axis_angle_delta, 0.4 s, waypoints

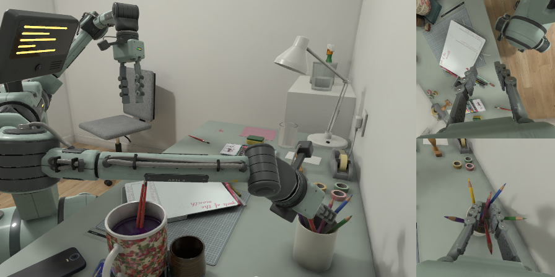R 671 -637 116, 77 19 -61, 24 -97 0, 19. L 387 -120 267, -3 -21 -98, -60 78 -16, 44. Camera 262 -995 452, 37 86 -35, 92 -39 2

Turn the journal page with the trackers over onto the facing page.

right position: 0.0 0.0 0.0; rotation: -0.67 0.64 0.39 0.6
left position: -0.2 -0.8 -1.7; rotation: -0.35 0.24 0.91 5.1; gripper: 4.4
